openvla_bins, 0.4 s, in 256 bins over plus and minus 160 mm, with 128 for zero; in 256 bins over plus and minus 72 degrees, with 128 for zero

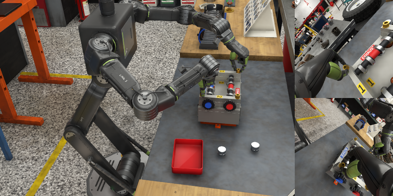R 239 -23 1513, 7 82 57, 8 -57 82, 2, tips 13 35 123, 17 61 125, 6 44 66, -10 40 59, -21 39 53. L 433 -138 1650, 8 82 57, -88 -22 43, 4, tips 15 -33 124, 16 -60 125, 6 -44 66, -9 -40 58, -21 -40 53. Base. Camera 1026, -7 -82 -57

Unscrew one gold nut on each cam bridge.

129 128 127 125 86 99 0 125 117 132 126 141 133 128 128 129 128 128 129 128 128 128 128 128 128 123 72 88 6 126 133 130 127 122 130 128 128 128 128 128 128 128 128 128 128 128 128
